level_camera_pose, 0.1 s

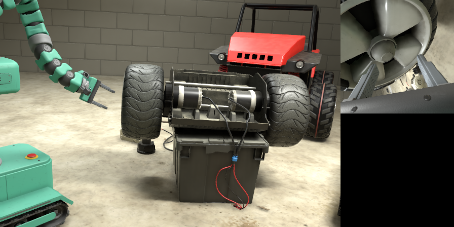R -270 347 1545, 78 48 40, -36 87 -34, 71. Camera 765, 1 25 97, 100 -5 0
R433587636578548540464587466071

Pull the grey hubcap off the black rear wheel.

R434587640580537547480591463071
